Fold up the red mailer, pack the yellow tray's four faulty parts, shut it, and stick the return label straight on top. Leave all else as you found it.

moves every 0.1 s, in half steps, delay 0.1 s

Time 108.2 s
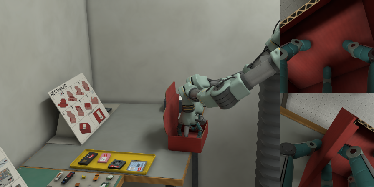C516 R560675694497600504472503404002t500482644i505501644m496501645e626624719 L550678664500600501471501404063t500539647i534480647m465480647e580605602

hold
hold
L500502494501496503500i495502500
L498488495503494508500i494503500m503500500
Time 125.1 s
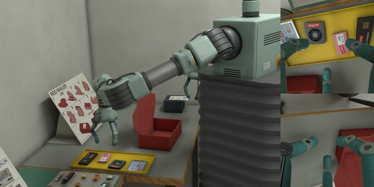C516 R564641717484597482430476433038t500473646i523513647m477514646e639609725 L460653618501600500400501492073t500545647i538478647m461477647e482584551

Le486468508
Le484460509
Le485460511
Le486458509
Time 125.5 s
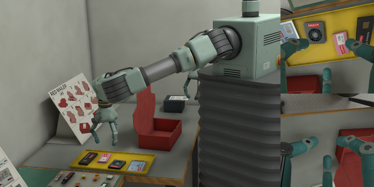C516 R564640717484597482430476433038t500473646i523513647m477514646e639609725 L460653618501600500400500492073t500545647i538478647m461477647e479577552

Le487462512
Le488464515
Le488466519
Le489462517
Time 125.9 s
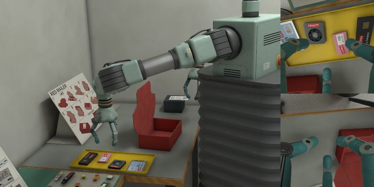C516 R564640717484597482430476433038t500473646i523513647m477514646e639609725 L460653617501600500400501492073t500545647i538478647m461477647e477570553

Le489460517
Le489464524
hold
hold
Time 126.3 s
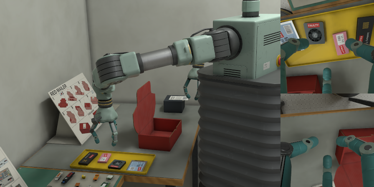C516 R564640717484597482430476433038t500473646i523513647m477514646e639609725 L460653618501600500400501492073t500545647i538478647m461477647e476563556

hold
L498508512500508500500
L492522525500518500500
L487534540500528500500
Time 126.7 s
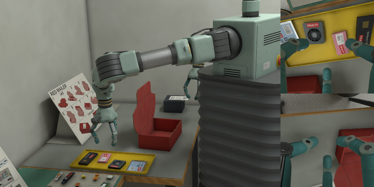C516 R564640717484597482430476433038t500473646i523513647m477514646e639609725 L459655619501600500400501497073t500545647i538478647m461477647e475565558

L485540545501532503500
L485538545501530503500
L488534536501524503500
L493518523500516500500
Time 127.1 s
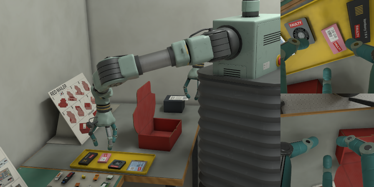C516 R564641717484597482430476433038t500473646i523513647m477514646e639609725 L456663628500600500401500515073t500545647i538478647m461477647e475570568

hold
L502498501
hold
hold
L503520499
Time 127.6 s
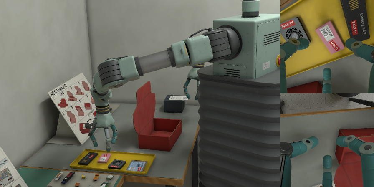C516 R564640717484597482430476433038t500473646i523513647m477514646e639609725 L456664629500600500402500519073t500545647i538478647m461477647e475571570

L503542499e505522521
L503558499500498500500
L500554500
L501546498
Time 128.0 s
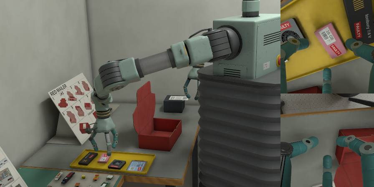C516 R564641717484597482430476433038t500473646i523513647m477514646e639609725 L456672629501600500402501518073t500545647i538478647m461477647e476576573

L503534499
L503518499
hold
hold
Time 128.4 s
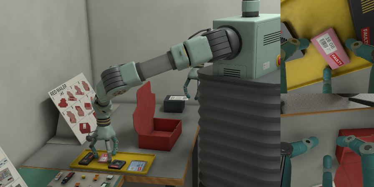C516 R564640717484597482430476433038t500473646i523513647m477514646e639609725 L456678629501600500402501518073t500545647i538478647m461477647e477579574

hold
Lt500492500i493505500m507505500
Lt500488500i490506500m510506500
Lt500488500i489506500m511506500
Lt500496500i496502500m504502500
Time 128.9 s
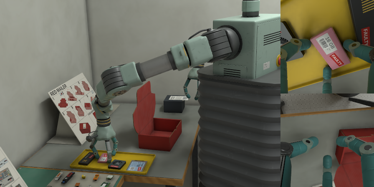C516 R564640717484597482430476433038t500473646i523513647m477514646e639609725 L456678629500600500402501518058t500537647i532481647m468481647e477579574

Lt500496498i496504498m504504498
Lt500492497i491507496m508507496
Lt500489496i488509495m511509495
Lt500488497i491508497m509508497
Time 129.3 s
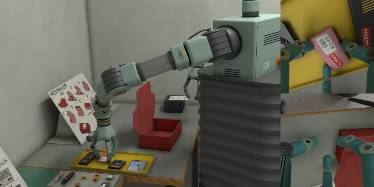C516 R564641717484597482430476433038t500473646i523513647m477514646e639609725 L456678629500600500402501518052t500536646i528482646m472482646e477579574

Lt500487497i490508497m510508497
Li493507497
Li493508497m507508497
hold
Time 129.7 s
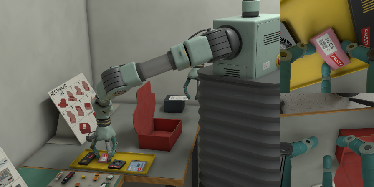C516 R564640717484597482430476433038t500473646i523513647m477514646e639609725 L456678629500600500402500518046t500536647i523483645m477483645e477579574

hold
L503486499i495509498m504509498
L503474499
L503458499
L503444497i496510497
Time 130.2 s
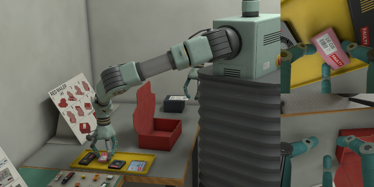C516 R564641717484597482430476433038t500473646i523513647m477514646e639609725 L456676629500600500402500518046t500536647i523483645m476484645e477577573

L510420497
L525406497
L557416492t500486496i497510498m503510498
L591442486500500500500i493507497m507507497e495460468
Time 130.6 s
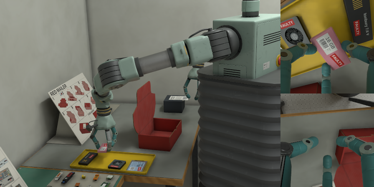C516 R564640717484597482430476433038t500473646i523513647m477514646e639609725 L458661629500600500402500518046t500537647i523484645m476484645e475568567

L615470480
L623484481500498500500
L626492485
L626494495
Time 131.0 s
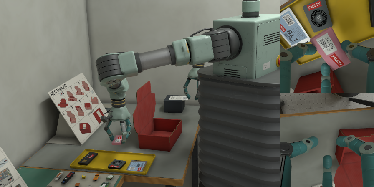C516 R564640717484597482430476433038t500473646i523513647m477514646e639609725 L478656626499600500401499517046t500536647i523483645m477483645e475565562

L622496517
L617496541
L601498567499498497500
L584500588
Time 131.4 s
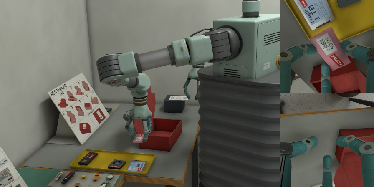C516 R564640717484597482430476433038t500473646i523513647m477514646e639609725 L500655630500600500401500517046t500536647i523483645m477483645e474568574

L565500604
L551500612
L542500617
L541504615i494509497m505509497
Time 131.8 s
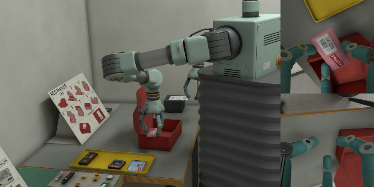C516 R564641717484597482430476433038t500473646i523513647m477514646e639609725 L512656649500600499401500516046t500536647i523483645m477483645e478570597

L536520600
L527542579
L517568545
L506582517
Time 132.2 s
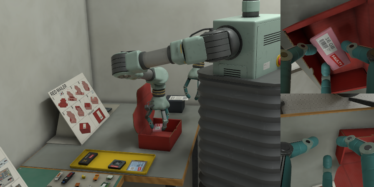C516 R564641717484597482430476433038t500473646i523513647m477514646e639609725 L518662667501600499401501516045t500536647i522483645m477483645e485576613

L500576500
L500560496
L501540496
L501528496
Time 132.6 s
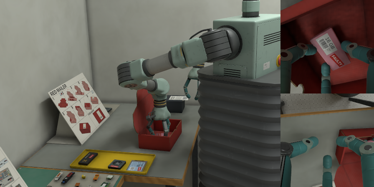C516 R564641717484597482430476433038t500473646i523513647m477514646e639609725 L518675669501600499401501516045t500536647i522483645m477483645e489585613

L501514498i495510497
hold
hold
Li494507497m506507497
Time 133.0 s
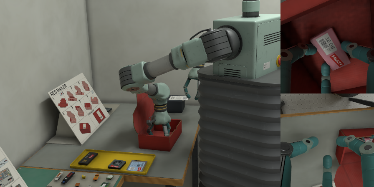C516 R564641717484597482430476433038t500473646i523513647m477514646e639609725 L518678669500600500401500516045t500536647i522483645m478483645e489587613

hold
hold
hold
L499498497
L497498497
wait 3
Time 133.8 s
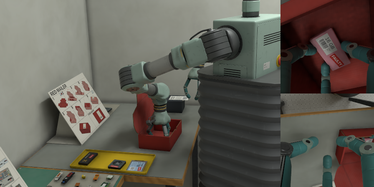C516 R564641717484597482430476433038t500473646i523513647m477514646e639609725 L518678668500600500401501516046t500537647i522483645m478483644e489587613

Lt500490497i496506498m504506498
Lt500497499i498502499m501502499
Lt500501500i501500500m499500500
Lt500502500i502499500m498499500
Lt500503500i503498500m497498500
Lt500503500i504498500m496498500
Lt500507500i511496501m490496501
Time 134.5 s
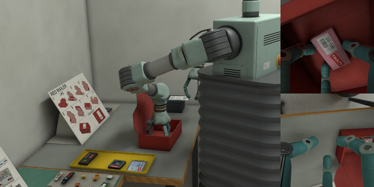C516 R564641717484597482430476433038t500473646i523513647m477514646e639609725 L518678668500600500401501516052t500540647i525481645m475481645e489587613

Lt500503500i511497502m489497502
Li509498502
Li505499501m495499501
hold
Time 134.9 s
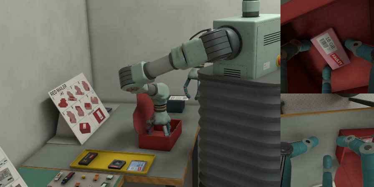C516 R564641717484597482430476433038t500473646i523513647m477514646e639609725 L518678668500600500401500516069t500544647i536478647m464478646e489587613

Li502500500m498500500
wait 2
L501474496
L501446496
L501412498
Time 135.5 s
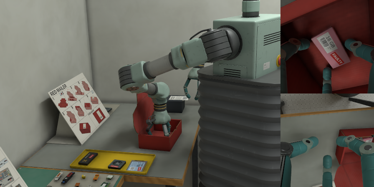C516 R564641717484597482430476433038t500473646i523513647m477514646e639609725 L518674668500600500401500516070t500544647i537478647m463479646e488584613

L498396493
L488406463
L478432429
L469462398500502500500
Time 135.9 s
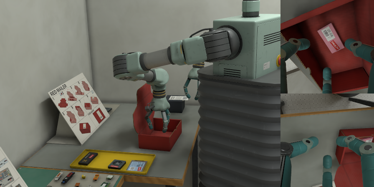C516 R564641718484597482430476433038t500473646i523513647m477514646e639609725 L516658663500600500401500516070t500544647i537478647m463479646e482572607

L463482385500504500500
L459492379
L458496383500504500500
L446498389500504500500
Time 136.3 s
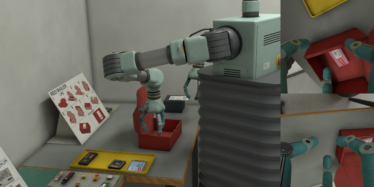C516 R564640717484597482430476433038t500473646i523513647m477514646e639609725 L509656642500600501402500518070t500544647i537478647m463479646e475569586

L432500399498506499500
L413504419497506501500
L399506439500506500500
L386510467500506500500
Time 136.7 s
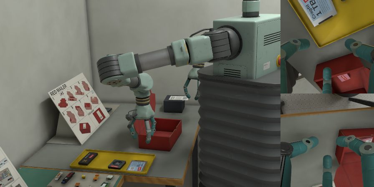C516 R564640717484597482430476433038t500473646i523513647m477514646e639609725 L494657626500600500402500522070t500544647i537478647m463479646e475567565

L381512486500506500500
L378512504499506502500
L379512509499506502500
L379512513499506502500
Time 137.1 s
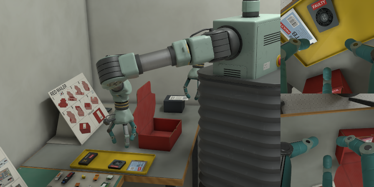C516 R564640717484597482430476433038t500473646i523513647m477514646e639609725 L471659625501600500403501525070t500544647i537478647m463479646e475567563

L380512511502506501500
L382512512502506501500
L384512511501506503500
L399510510499506502500
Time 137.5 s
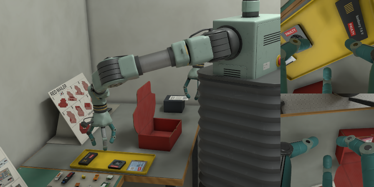C516 R564640717484597482430476433038t500473646i523513647m477514646e639609725 L448662627501600500404501529070t500544647i537478647m463479646e475571570

L420508508499506502500
L454504503
hold
L498496499
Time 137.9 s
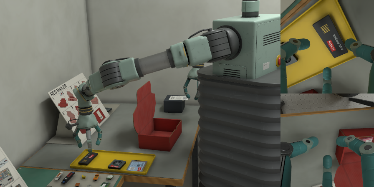C516 R564641717484597482430476433038t500473646i523513647m477514646e639609725 L437664628501600500405501532070t500544647i537478647m463479646e476574577

hold
hold
hold
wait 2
L504496501
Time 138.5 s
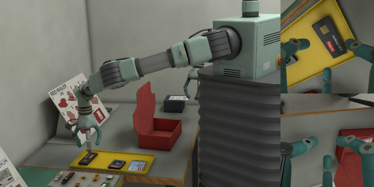C516 R564641717484597482430476433038t500473646i523513647m477514646e639609725 L437664628500600500405500531070t500544647i537478647m463479646e476574577

hold
hold
hold
L503518499t500503500i503498500m497498500e503510520
L503542499
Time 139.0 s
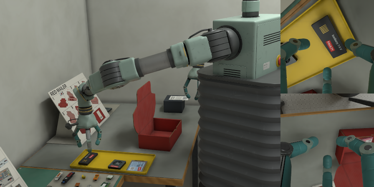C516 R564640717484597482430476433038t500473646i523513647m477514646e639609725 L437664629500600500405500531070t500544647i537478647m463478646e476574578

L503558499
L502558501
L503546499
L504534500
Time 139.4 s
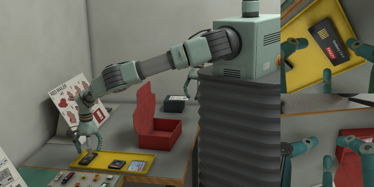C516 R564640717484597482430476433038t500473646i523513647m477514646e639609725 L437675629501600500405501531076t500546647i540477647m460477646e478581583

hold
L503504499
hold
hold
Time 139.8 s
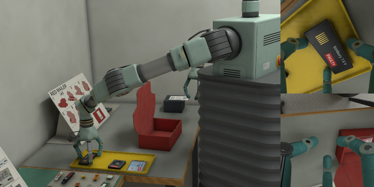C516 R564640717484597482430476433038t500473646i523513647m477514646e639609725 L437678629500600500405500531076t500546647i540477647m460477646e479583584

hold
Lt500491500i493504500m507504500
Lt500488500i490506500m510506500
Lt500488500i490506500m510506500
Lt500494500i490506500m510506500
Lt500497499i497502499m502502499
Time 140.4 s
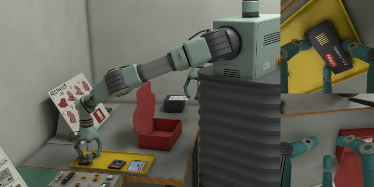C516 R564640717484597482430476433038t500473646i523513647m477514646e639609725 L437678629500600500405500531059t500537647i533480647m468481647e479583584

Lt500492497i493505497m506505497
Lt500487496i490508496m509508496
Lt500487496
Lt500485496i491510497m509510497
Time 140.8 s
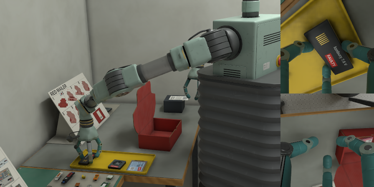C516 R564641717484597482430476433038t500473646i523513647m477514646e639609725 L437678629500600500405500531053t500537647i528481646m472481646e479583584

Lt500486496i493510497
Li494510497m507510497
hold
hold
Li495511497m506511497
hold
hold
L504494500i496511498m505511498
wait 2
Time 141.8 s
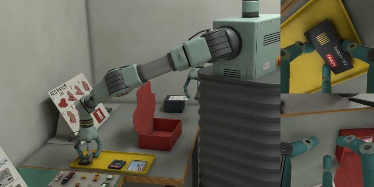C516 R564640717484597482430476433038t500473646i523513647m477514646e639609725 L437678629500600500405500531052t500537647i528483646m473482646e479583584

Lm503511497
hold
L503494499
L503486499i497511497
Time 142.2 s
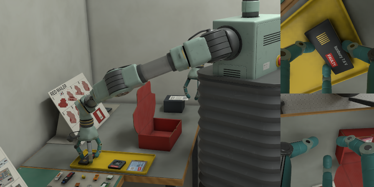C516 R564640717484597482430476433038t500473646i523513647m477514646e639609725 L437678629500600500405500531052t500538647i528483646m472483646e479583584

L503474497
L503458497
L504442500
L510420497500496500500
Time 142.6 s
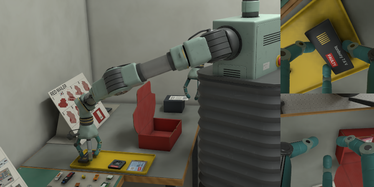C516 R564640717484597482430476433038t500473646i523513647m477514646e639609725 L437673629500600500405500531052t500538647i528483646m473483645e477579580

L521404495500490500500e482436463
L545416490500478500500
L570440484500466500500
L585470479500458500500
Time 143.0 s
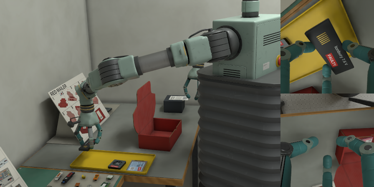C516 R564640717484597482430476433038t500473646i523513647m477514646e639609725 L442659628500600500403500523052t500538647i528484646m473483645e474568571

L587484480500456500500
L587492480501456498500
L589494481501456498500
L587494480501456498500
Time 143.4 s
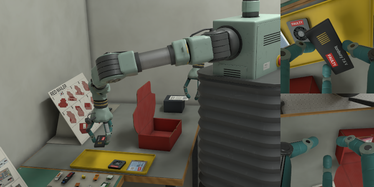C516 R564640717484597482430476433038t500473646i523513647m477514646e639609725 L458656624500600500400500495052t500538647i528484646m473483645e475564562

L588494483500456500500
L586494482498454499500e501490487
L588496483498454499500e500494494
L587496486501454498500e500496500
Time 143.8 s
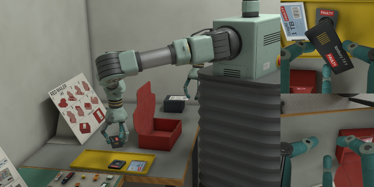C516 R564640717484597482430476433038t500473646i523513647m477514646e639609725 L474655621499600500406499467052t500538647i528484646m473483645e475563558

L586496495501456498500
L585494507501456498500
L586494521500456500500
L585496546500456500500
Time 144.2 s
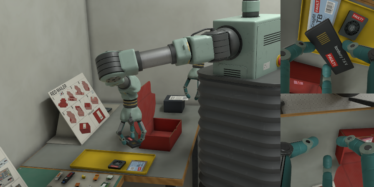C516 R564640717484597482430476433038t500473646i523513647m477514646e639609725 L489655621500600500418500442052t500538647i528484646m473483645e475563561

L582498570498458499500
L572498592498464499500
L560498605500470500500
L548498613500474500500
